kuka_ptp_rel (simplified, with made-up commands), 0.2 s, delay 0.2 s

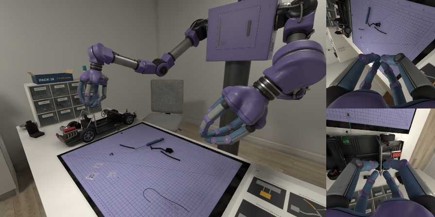R joints 40 26 66 55 -109 67, 738 -529 178, 30 -8 -95, 69 -67 27, 27, tips 0 -23 179, 23 0 179, 0 23 179, -23 0 179. L joints 27 4 83 82 -115 20, 680 119 171, 21 -64 -74, -83 28 -47, 8, tips 0 14 179, 13 0 179, 0 -14 178, -13 0 179. Camera 1080 288 390, -72 -62 -31, -65 76 -3

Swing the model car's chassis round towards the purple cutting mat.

R: PTP_REL {A1 0.09, A2 -0.21, A3 -0.89, A4 -0.74, A5 1.10, A6 -0.75}
R: GRIP(26.7)
L: GRIP(8.1)
